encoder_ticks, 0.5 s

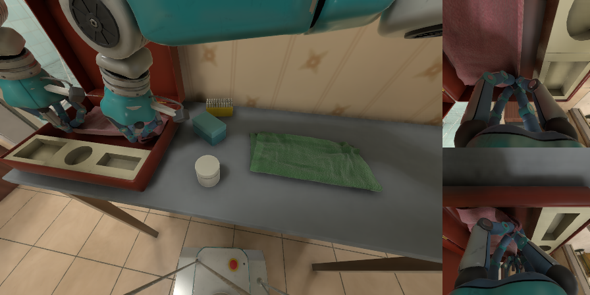R joints 72 -7 -77 63 66 -62 -44, 373 196 844, 5 34 -94, -61 75 24, 7, tips 0 -14 117, -6 0 122, 0 6 128, -20 0 120. L joints 74 70 -102 110 -107 63 -82, 402 373 843, 3 17 -98, -80 -59 -13, 7, tips 0 6 125, 13 0 118, 0 -14 119, 0 0 125. Torso joints 486. Base. Head 2 50. Camera 153 3 1075, 64 2 -77, 3 -100 0
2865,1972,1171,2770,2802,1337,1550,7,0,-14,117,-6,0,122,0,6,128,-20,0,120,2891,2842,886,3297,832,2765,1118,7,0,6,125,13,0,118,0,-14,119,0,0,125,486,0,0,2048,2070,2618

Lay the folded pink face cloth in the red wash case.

2863,1974,1174,2772,2808,1336,1548,38,0,-27,124,29,0,122,0,26,123,-26,0,124,2892,2844,886,3301,832,2767,1119,28,0,21,123,21,0,124,0,-21,123,-24,0,122,486,0,0,2048,2070,2618
